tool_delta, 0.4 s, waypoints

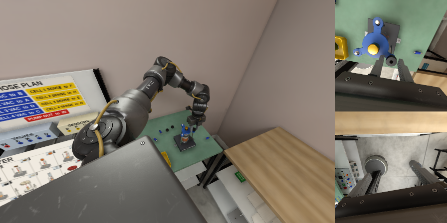R 571 312 -269, 0 100 0, 56 0 -83, 110. L 182 600 509, 0 100 0, 94 0 35, 37. Head 56 41. Camera 1632, 0 65 76, 100 0 0

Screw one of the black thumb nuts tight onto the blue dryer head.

R500500500500500500500 L500500500500500489500
